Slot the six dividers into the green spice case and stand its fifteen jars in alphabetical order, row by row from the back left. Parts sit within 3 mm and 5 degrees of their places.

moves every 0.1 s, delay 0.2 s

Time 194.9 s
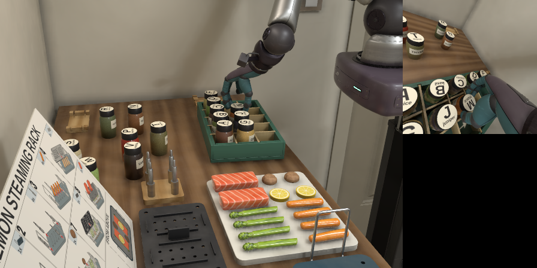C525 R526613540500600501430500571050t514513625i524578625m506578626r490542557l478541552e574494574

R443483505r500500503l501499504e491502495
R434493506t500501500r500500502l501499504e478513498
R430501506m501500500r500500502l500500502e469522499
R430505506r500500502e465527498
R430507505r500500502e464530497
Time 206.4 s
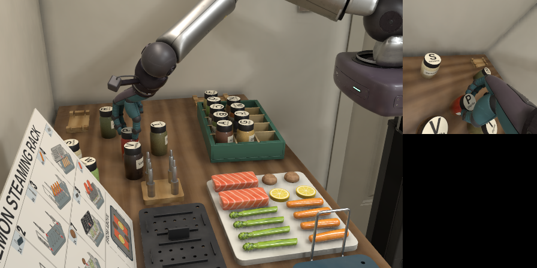C525 R455615503500600500430500571035t515521624i524570625m506571625r490540562l479539556e532524542

R513435512t501513498i499493499m500493498r500501497l500500498e521463517
R522438520t501515497i499493498m500492498l500500498
R534450531t501516497l500501498
R542462540r500501498
R549477546l500501499
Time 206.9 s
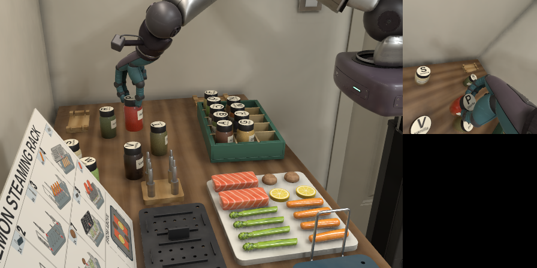C525 R460592508499600500430499571034t515521624i523569625m507570625r490541558l479540553e541509549

R552488549
R554497550r499501499l500501499e548475538
R554501551
R554503551
R554503551
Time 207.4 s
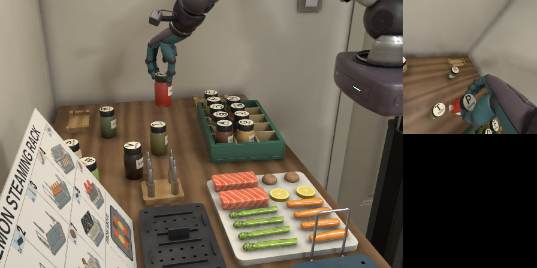C525 R480587528499600500430499571034t515521624i524569625m507571625r490542556l478541551e560496564

R555503550e557481525
R555503550
R554503550
R554503550
R554504550e563486510
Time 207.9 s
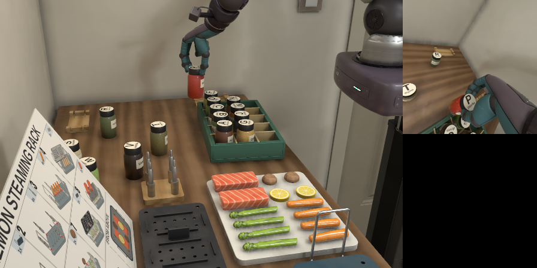C525 R501589548499600500430499571034t515521624i524569625m507571625r490542556l478541551e582489573

R553503548e562488507
R546503542
R537502533
R524501520
hold
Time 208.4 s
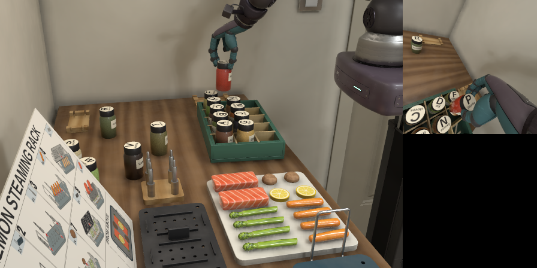C525 R520590566499600500430500571034t515521624i524569625m507571625r490542556l478541551e605484576

hold
R501499501
hold
hold
R500510500
R499523500501500499500
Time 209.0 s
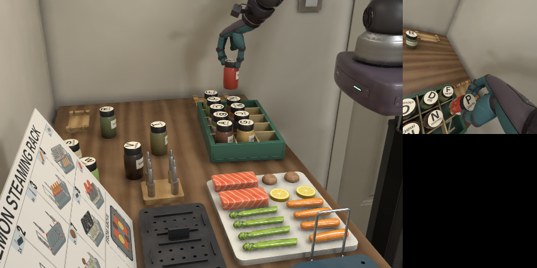C525 R523590568500600500430500571034t515521624i524569625m507571625r490542556l478541551e608483575

R499539499502500499500e473530526
R499549499e468540531
R499551499e469544531
R500547499t500515497r500501500e473541526
R501536499e480533519
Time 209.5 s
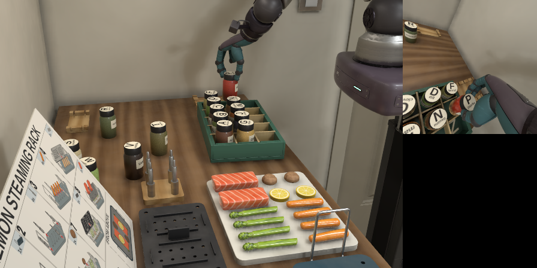C525 R522605569501600502430499571034t515521624i524569625m507571625r490542556l478541551e599494584

R501525499e487523512
R501513499e494513507
R501506499
hold
hold
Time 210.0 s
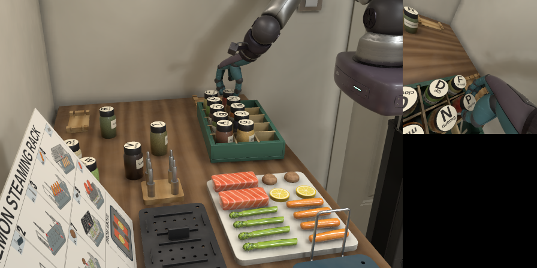C525 R522615569501600502430499571034t514521624i523569625m507571625r490543556l478541551e594503590

hold
Rt501508499i500497500m500496499
R501500500t501500500i500499500m500499500
R501498500t500498500i500502500m500502500
R501495499t500496500i500504500m500504500
R500484499t500491500i500512500m500512500r500499502l500499501
R497474498t500491500i500511500m500510500r500499504l501497503
R481473493t500495500l500498505e495482486
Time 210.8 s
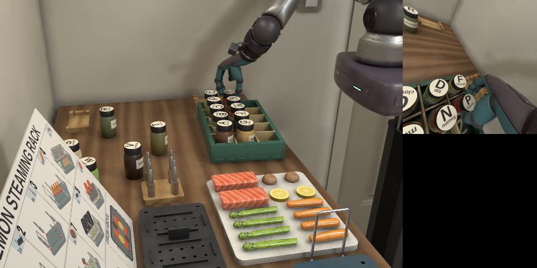C525 R522613569501600502430499571045t514516624i524575625m507576626r490542557l478541551e595502589

R462478487r500499506l500499503e477493488
R446488482t501501500r500499505l500500502e459507492
R437496479r500499505l501500502e449516492
R435501478r500500502e446521491
R435504478r500500501l501500502e446524489
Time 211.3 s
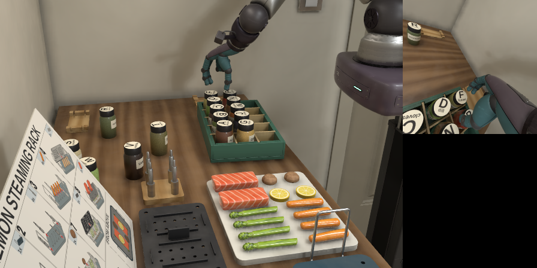C525 R508606564501600502430499571056t515511624i524582625m507583625r490540565l478539556e586499585

R435504477r500500501l500500502e448525487
R435504477499500501500
R435504478
R435504478l500500501
R436504478e454529476
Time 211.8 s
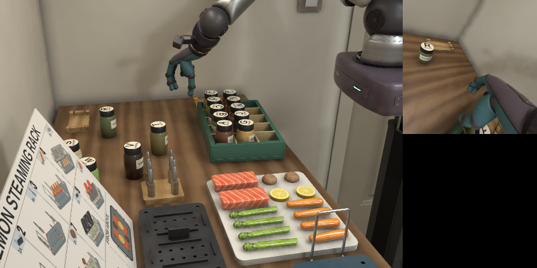C525 R481608556501600501430500571056t515511624i524582625m507583625r490540566l478539559e565509579

R436504478e455531473
R436504478e457534471
R435504478e458534466
R436504478499500501500
R438504479
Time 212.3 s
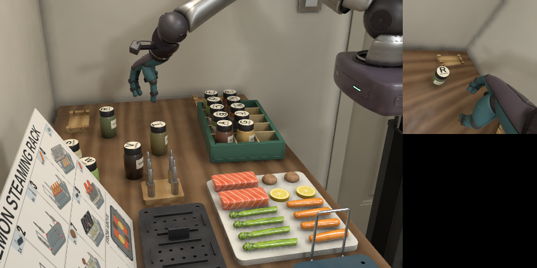C525 R455610547501600501430500571056t515511624i524582625m507583625r490540566l478539560e547521568

R447503482
R458502486
R474501492
R487500496
hold
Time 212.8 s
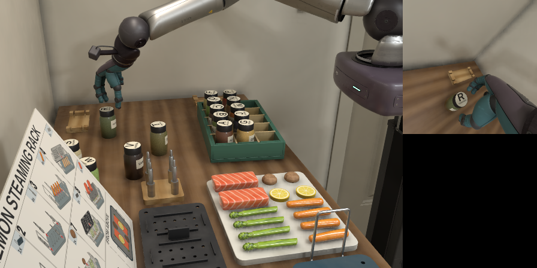C525 R435611541501600500430501571056t515511624i524582625m507583625r490540566l478539560e535532554

hold
hold
hold
R501507500t500505500i500495500m500495500
R501514500
R501518500t500505500i500495500m500495500
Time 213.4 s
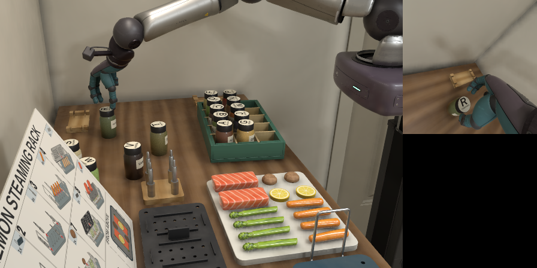C525 R433612540500600500430500571054t515512624i524581625m507582626r490540566l478539560e534533553

R501517500t500504500i500495500m500495500
R501512500t500504500i500495500m500495500
Rt500504500i500495500m500494500
R501503500t500504500i500495500m500494500
Rt500499500i500495500m500494500
